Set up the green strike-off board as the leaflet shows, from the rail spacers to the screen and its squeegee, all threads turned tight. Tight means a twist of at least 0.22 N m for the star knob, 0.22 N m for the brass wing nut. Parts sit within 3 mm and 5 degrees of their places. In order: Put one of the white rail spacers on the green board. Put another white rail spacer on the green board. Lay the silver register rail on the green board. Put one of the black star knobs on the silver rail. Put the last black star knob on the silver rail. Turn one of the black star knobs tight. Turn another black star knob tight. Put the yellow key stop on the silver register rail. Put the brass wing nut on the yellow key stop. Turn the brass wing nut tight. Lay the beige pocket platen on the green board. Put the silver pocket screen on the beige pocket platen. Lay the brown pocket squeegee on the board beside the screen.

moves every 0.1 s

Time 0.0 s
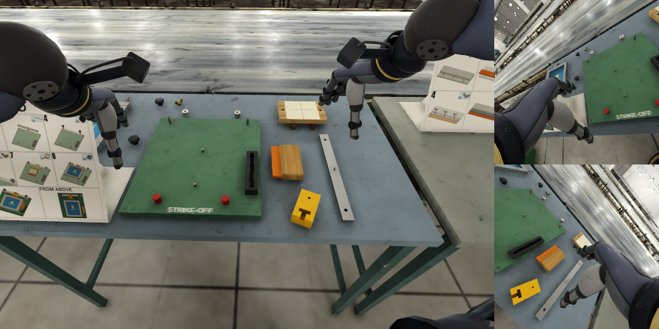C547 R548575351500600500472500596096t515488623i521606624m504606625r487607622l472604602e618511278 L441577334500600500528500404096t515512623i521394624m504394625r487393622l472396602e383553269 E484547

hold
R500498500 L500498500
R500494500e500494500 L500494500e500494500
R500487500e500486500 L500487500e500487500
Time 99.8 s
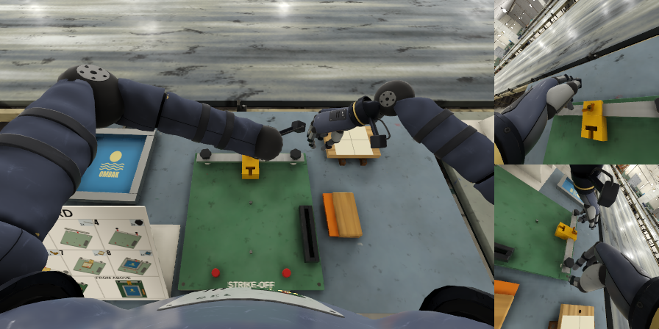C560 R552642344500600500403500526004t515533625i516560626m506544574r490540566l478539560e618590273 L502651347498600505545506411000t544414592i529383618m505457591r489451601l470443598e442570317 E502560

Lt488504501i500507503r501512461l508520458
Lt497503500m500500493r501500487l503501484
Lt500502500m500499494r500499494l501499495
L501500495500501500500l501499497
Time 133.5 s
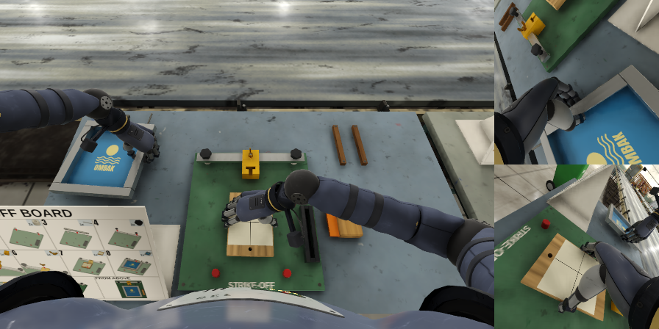C560 R504664294500600496400500501096t516481620i521612620m504611623r487612619l472604602e601610268 L418665348466594504407466511023t514473624i520436624m504435624r487437621l472436609e389562295 E502560

hold
hold
R500501499499499499500
R501503499498498499500
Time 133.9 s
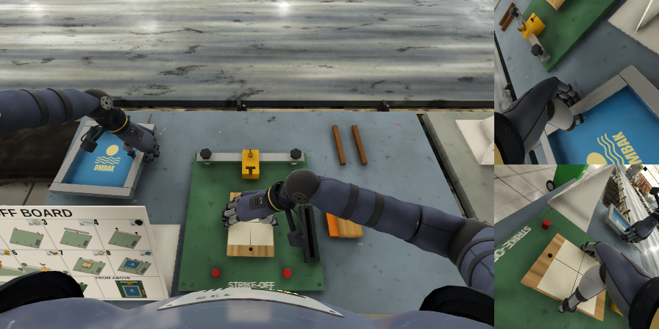C560 R504664294501600496400501501096t516481620i521612620m504611623r487612619l472604602e601610269 L417665348466594504407466511023t514473624i520436624m504435624r487437621l472436609e389562295 E502560

R501503499
R501504499
R500507499t498523505i500485505
R500509499
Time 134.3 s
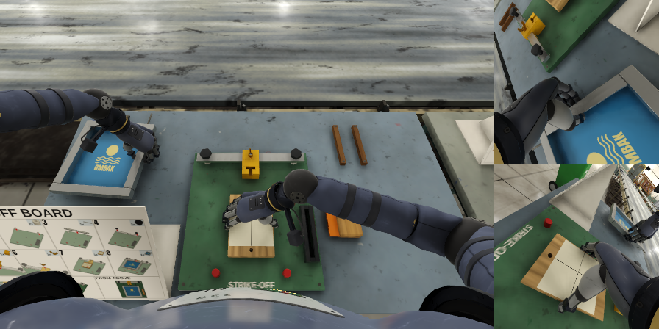C560 R504666294501600494400501499096t516481620i521612620m504611623r487612619l472604602e601610269 L417665348466594504407466511023t514473624i520436624m504435624r487437621l472436609e389562295 E502560

R500508499
R500507500
hold
hold
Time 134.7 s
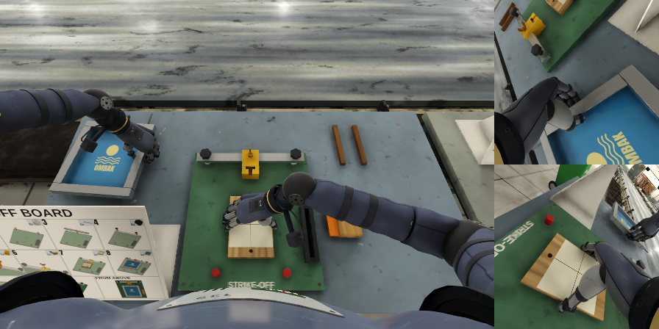C560 R504669294501600494400501499096t516481620i521613620m504612622r487612619l472604602e600611268 L417665348466594504407465511023t514473624i520436624m504435624r487437621l472436609e389562295 E502560

R500501499500500499500
Rt497523505i500484505r501496501
R500502499t499517504i500488504m500493501r501497501
Rt499506502i500496502m500498501r500499500
Rt500499500i500501500m500501500r500501500l500501500
Rt500498499i500502499m500502499r500502499l500502499
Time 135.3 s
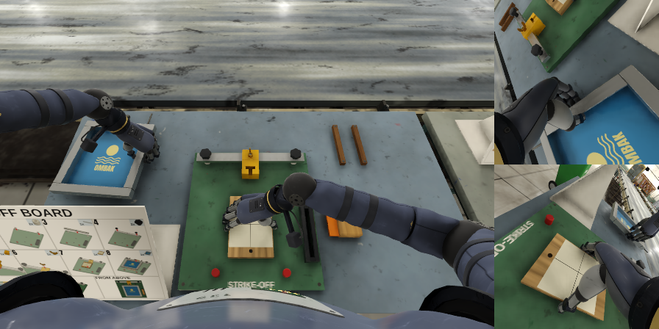C560 R504669294500600495400500499096t516479619i521615620m504613622r487613618l472605602e600611268 L417665348466594504407465511023t514473624i520436624m504435624r487437621l472436609e389562295 E502560

Rt500497498i500502498m500503498r500503498l500504498
Rt502496497i500503497m500504497r500504497l500504497
Rt501495496i500505496m500507495r500506496l500506495
R501500500t498497497i500503498m500506495l500506495
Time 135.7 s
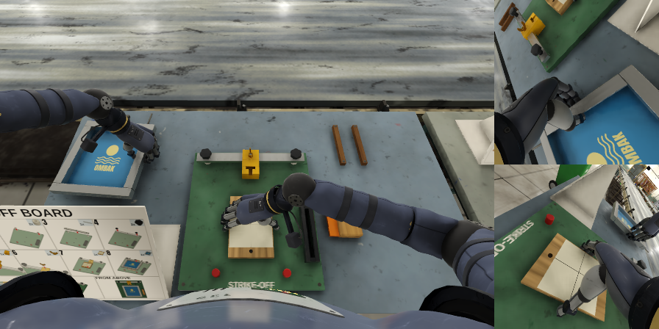C560 R504669294501600494400501499096t518474616i521619616m504618618r487618615l472610598e600611268 L418665348466594504407466511023t514473624i520436624m504435624r487437621l472436609e389562295 E502560

Rm500503498l500507495
Rt498501500
R500499499m500499501
R500494499l500501499 Lt501470488r500503499
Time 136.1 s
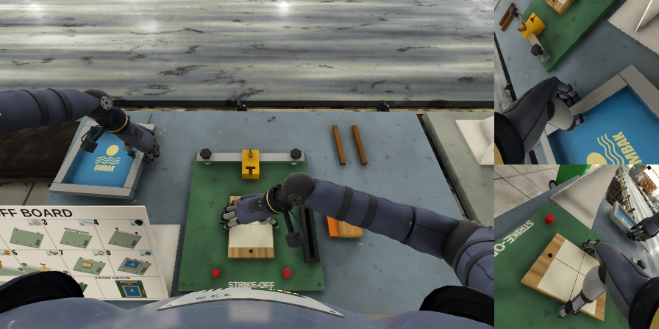C560 R504669294501600494400501499096t515475615i521619616m504620617r487620614l472616593e600611268 L417665348466594504407466511023t514473624i520436624m504435624r487437621l472436609e389562295 E502560

R500487499
R501481500
R501479500
R501486500
